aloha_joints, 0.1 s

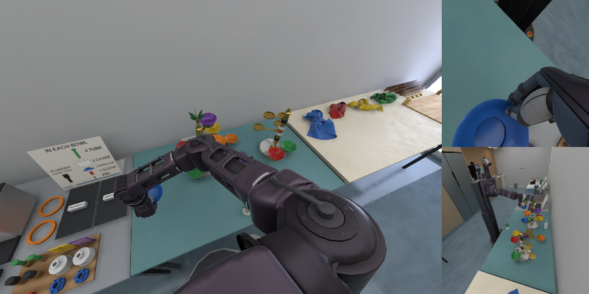R joints 68 5 -102 76 72 -72 -89, 460 54 142, 56 -15 -82, -78 22 -58, 0, tips 13 35 103, 19 43 105, 6 43 105, -8 34 48, -18 35 43. Torso joints 784. Base. Head -36 49. Camera 115 -46 761, 53 -38 -76, -58 -81 0
[1.183, 0.089, -1.773, 1.326, 1.265, -1.254, -1.550, 0.00, 0.013, 0.035, 0.103, 0.019, 0.043, 0.105, 0.006, 0.043, 0.105, -0.008, 0.034, 0.048, -0.018, 0.035, 0.043, 0.784, 0.000, 0.000, 0.000, -0.620, 0.860]

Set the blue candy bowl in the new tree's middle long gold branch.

[1.380, 0.224, -1.840, 1.533, 1.418, -1.248, -1.237, 0.00, 0.017, 0.066, 0.085, 0.015, 0.025, 0.096, 0.003, 0.027, 0.094, -0.008, 0.035, 0.047, -0.018, 0.035, 0.043, 0.783, 0.000, 0.000, 0.000, -0.619, 0.860]
